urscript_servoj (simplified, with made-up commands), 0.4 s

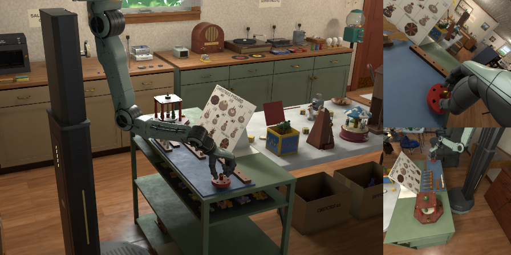R joints 60 7 88 36 -74 -63, 435 -351 869, 7 0 -100, 100 -1 7, 33, tips 20 30 149, 30 82 150, 8 82 150, -13 48 80. Torso joints 786. Base. Camera -529 -1707 1772, 47 79 -38, 86 -51 1
servoj([1.0414, 0.1203, 1.5298, 0.6255, -1.2977, -1.0970])
rq_move(181)
set_thumb([0.020, 0.030, 0.149])
set_index([0.030, 0.082, 0.150])
set_middle([0.008, 0.082, 0.150])
set_ring([-0.013, 0.048, 0.080])
set_torso([0.786])
set_base([0.000, 0.000, 0.0000])

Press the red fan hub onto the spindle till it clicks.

servoj([1.0413, 0.1199, 1.5087, 0.6295, -1.2776, -1.1116])
rq_move(184)
set_thumb([0.020, 0.031, 0.149])
set_index([0.030, 0.081, 0.150])
set_middle([0.008, 0.081, 0.150])
set_base([0.000, 0.000, 0.0001])
